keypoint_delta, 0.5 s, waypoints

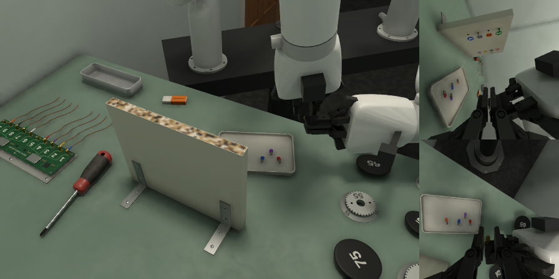R 152 401 476, 16 96 21, 99 -16 -2, 17. L 172 422 446, -100 0 2, 0 -99 17, 3. Camera 1339, -4 71 71, 100 6 0

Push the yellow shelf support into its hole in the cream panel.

R503505557499501404490504405 L500500500501505498501496500
